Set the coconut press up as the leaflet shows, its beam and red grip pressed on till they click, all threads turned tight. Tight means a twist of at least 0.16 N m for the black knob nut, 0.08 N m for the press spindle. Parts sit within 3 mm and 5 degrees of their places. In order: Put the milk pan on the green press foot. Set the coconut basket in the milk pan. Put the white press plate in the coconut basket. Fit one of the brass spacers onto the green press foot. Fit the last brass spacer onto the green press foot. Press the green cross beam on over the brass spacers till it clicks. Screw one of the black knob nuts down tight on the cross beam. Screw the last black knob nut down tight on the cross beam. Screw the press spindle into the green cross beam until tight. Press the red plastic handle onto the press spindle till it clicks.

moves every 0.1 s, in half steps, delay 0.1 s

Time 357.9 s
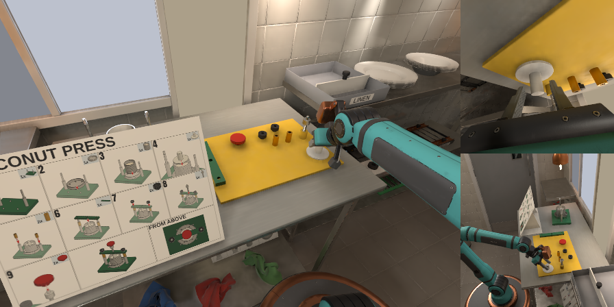C540 R580624410499575566400500498038

hold
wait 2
R496478498
R488456498500498500500
R468432498500492500500
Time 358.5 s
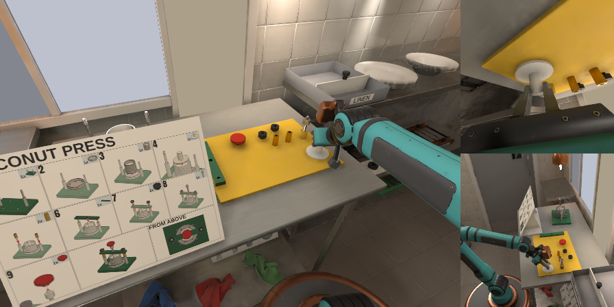C540 R580623410499575566400500498022

R448418497500486500500
R428408498500480500500
R418404498500478500500
R410404496500474500500
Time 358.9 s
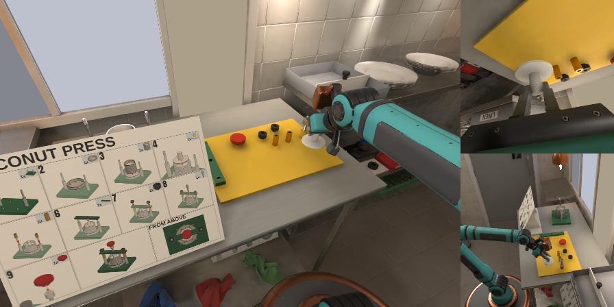C540 R571610410495575566400501491022

R406406495500472502500
R400412494500470502500
R393420494500468502500
R386430496500468502500
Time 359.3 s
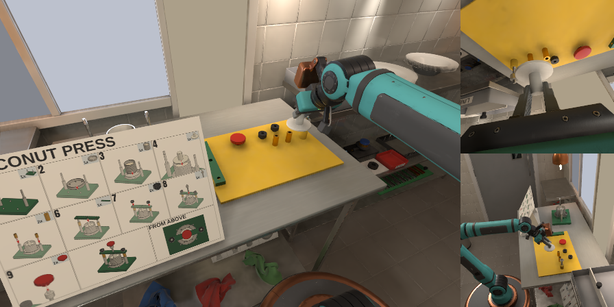C540 R555593409484576564403501475022

R380438495499466502500
R374450495499466502500
R370458493499464502500
R368468492499464502500
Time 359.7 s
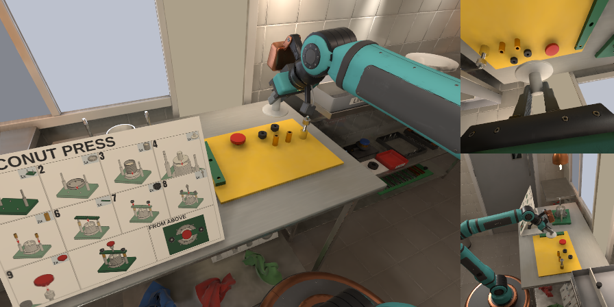C540 R534581408472576559410501456022

R366476490499464502500
R364482490501464503500
R364488492500462503500
R365494490500462503500
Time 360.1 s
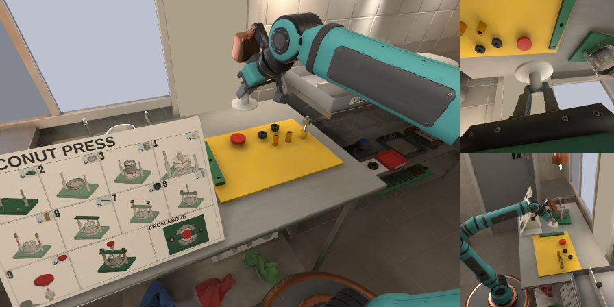C540 R509576407460576551422501438022

R366496490499462501500
R366498490499464501500
R366500490499464501500
R366500489500464503500
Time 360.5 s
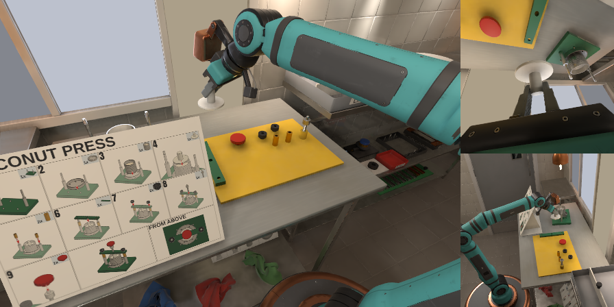C540 R485576405449576541438501421022

R367500488501466502500
R367502491501466502500
R367504491498468501500
R369508491498468501500
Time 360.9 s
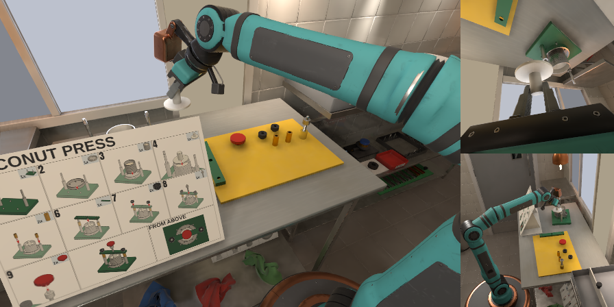C540 R461576403442576529456501410023

R370512490499470503500
R372522490501472502500
R378532493501474502500
R392546492499476502500
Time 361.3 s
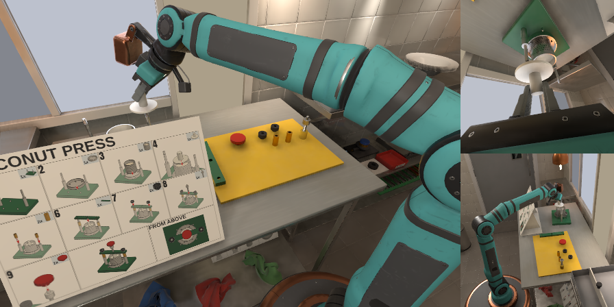C540 R437578402438576517474500403023

R414556493498480502500
R446560494500486502500
R471560496500490502500
R490550499
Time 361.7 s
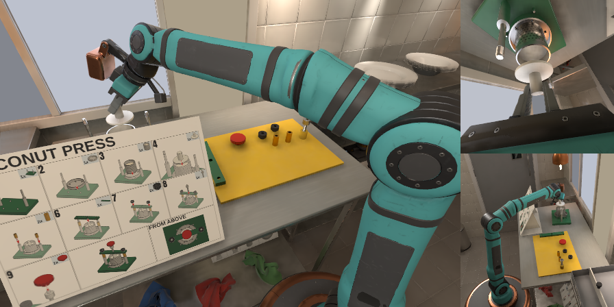C540 R420588401436576509487500401023

R498536500
R502522500
hold
R504502498
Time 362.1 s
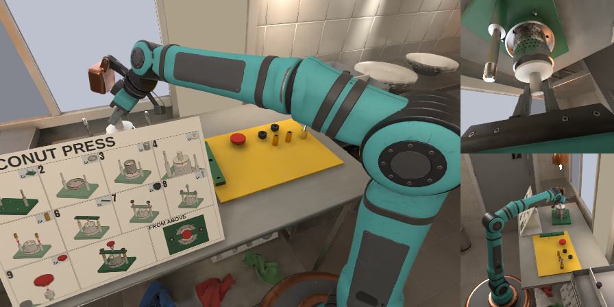C540 R418596401435576507489500401023

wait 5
R504496500
hold
hold
R504496498
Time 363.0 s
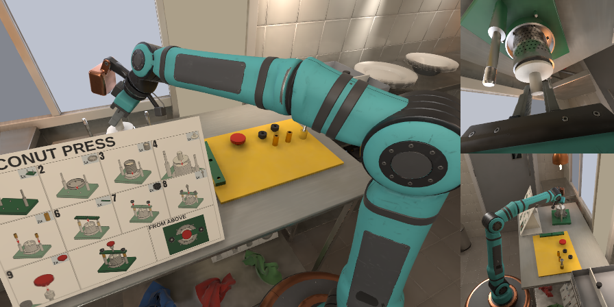C540 R418597401435576507489500401023

hold
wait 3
R502498498
R502502498500500502500
R502506498
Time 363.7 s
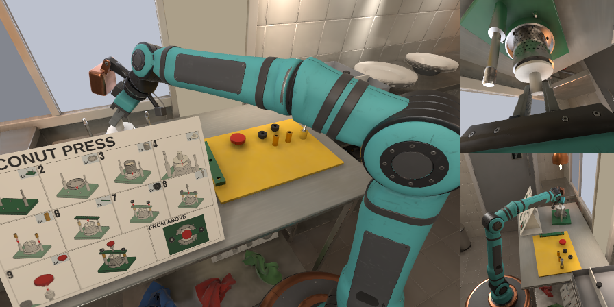C540 R418597400435576507489500401023

R504508500
R504510500
R502510500
R502510500
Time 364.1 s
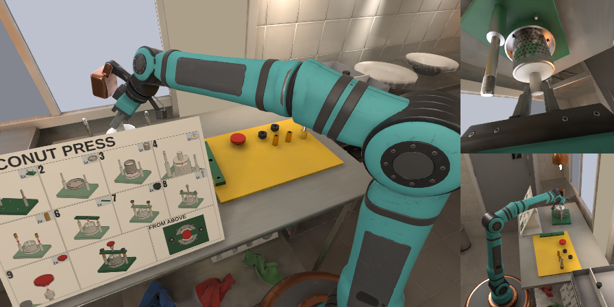C540 R418599400434575507489500401023

R502510500
R504510498
R504510498
R504510498
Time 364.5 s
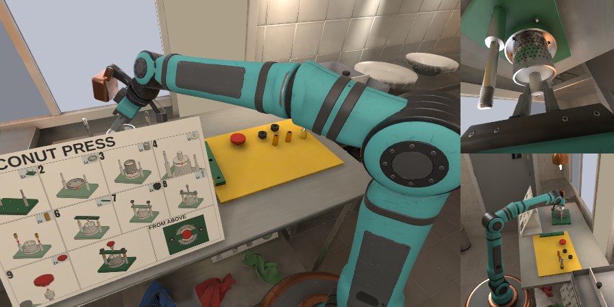C540 R418602400434575507489500401023

R502510500
R502508500
R502506500
hold
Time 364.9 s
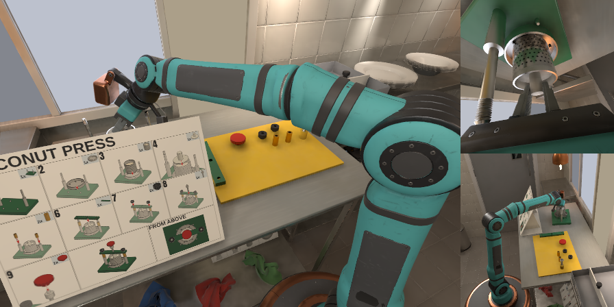C540 R418604400434575507489500401023

hold
R502500500500500500516
R506496499
R518482498
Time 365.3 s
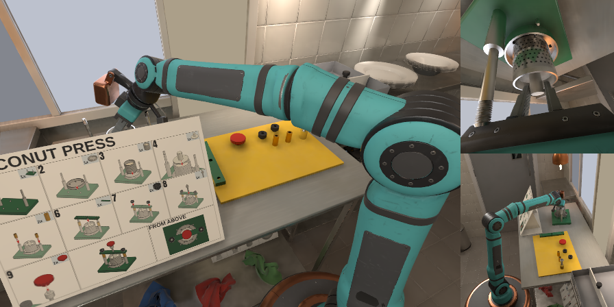C540 R418604400434575507489500401038

R534460494
R547434493500502500500
R558418494500506500506
R566408498500510502500
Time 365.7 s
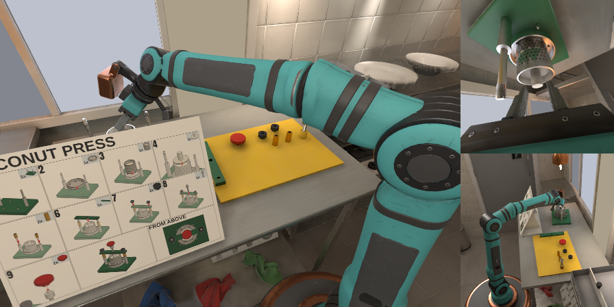C540 R424597400435575508488500401045

R575410501500516502500
R596432504500522502500
R614458505500524502500
R630478506500526502500
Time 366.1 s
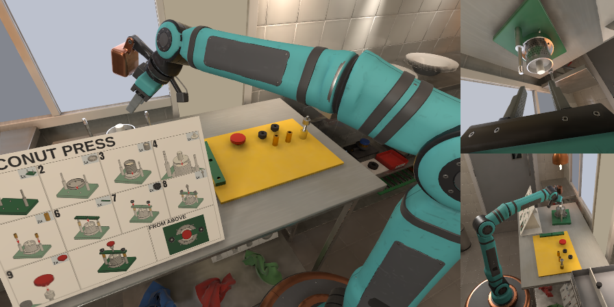C540 R439583400435574515478500403045

R634486508500528502500
R636492508501530502500
R636494509503532501500
R637496508503532501500
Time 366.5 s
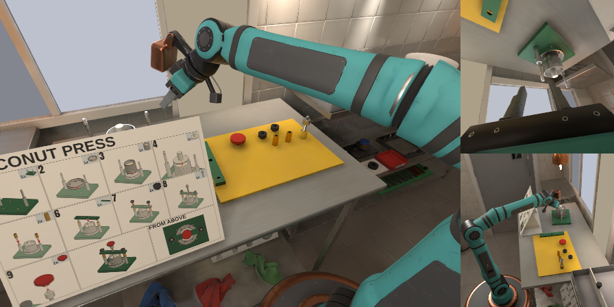C540 R463581402437573526461499408045

R638500508503532501500
R637502508503534501500
R637506509503534501500
R636510507503534501500
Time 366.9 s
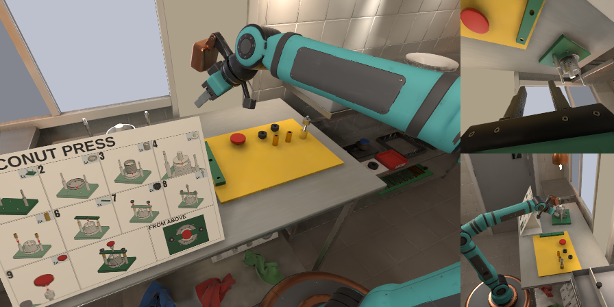C540 R487581403443572539443500418045

R636518507501534502500
R634526507501534502500
R633534507503532500500
R629544507503532500500
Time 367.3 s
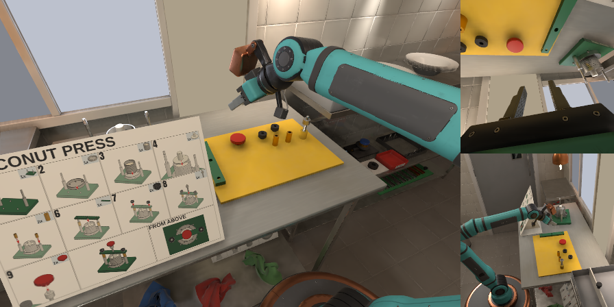C540 R512585405451570551427499431045

R624556507503532500500
R613572507503530500500
R604584507503528500500
R591590511503524499500
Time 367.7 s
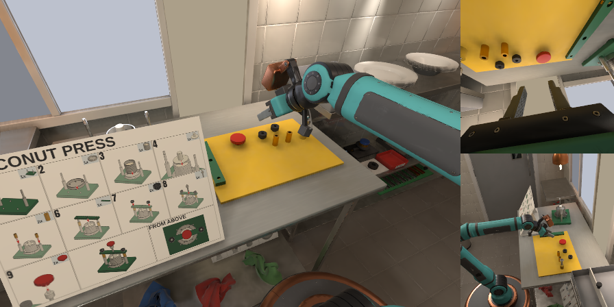C540 R533596406460569560416499446045

R578590515503522499500
R558582519501518498500
R539572525501514498500
R520554528
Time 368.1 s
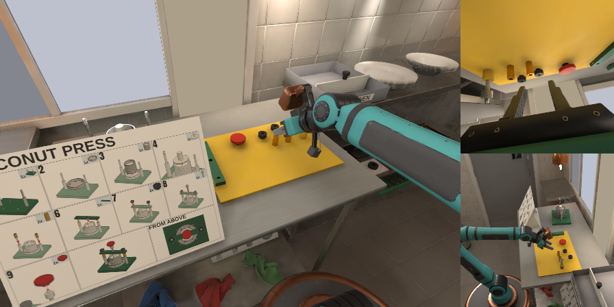C540 R546611409468568566410499457045

R506540525501506498500
R500520515
R498508505500502500500
R500500500
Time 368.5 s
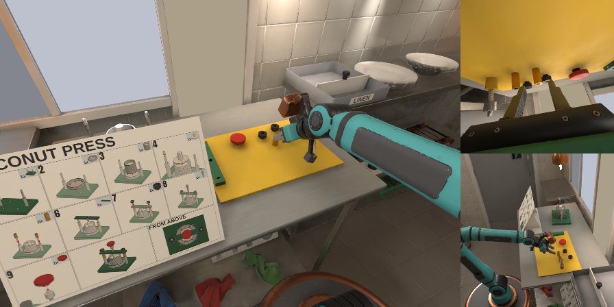C540 R548618413471568567408500460045

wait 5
R498500499
hold
hold
R501498498
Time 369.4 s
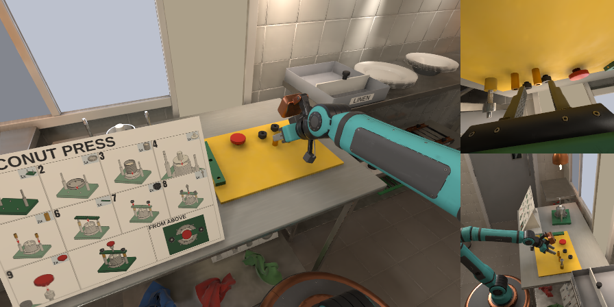C540 R547618413471568567408500460045

hold
R500498500
R496508509
R491518520
R488526528
R488526528500498500500
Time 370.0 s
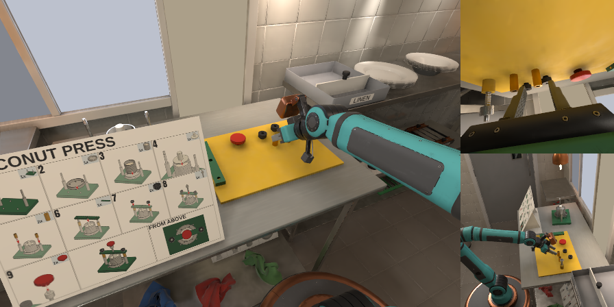C540 R546621415471568567408500460045

R490524524
R491520520
R493514516
R494510513
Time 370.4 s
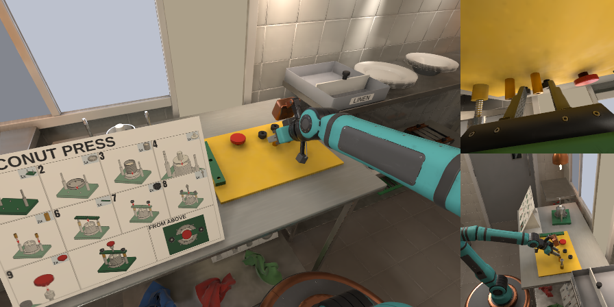C540 R544625420470568567409500459045

R498506505
hold
hold
R501498498502500501466
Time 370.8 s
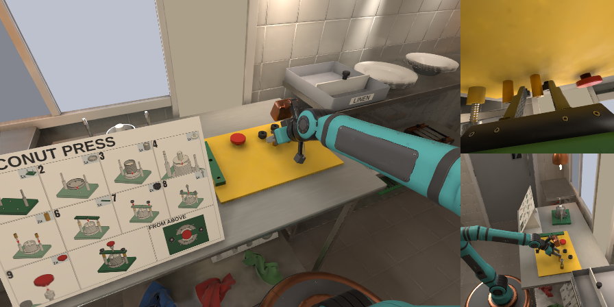C540 R544627421470568567409500459045

hold
hold
R501496498
hold
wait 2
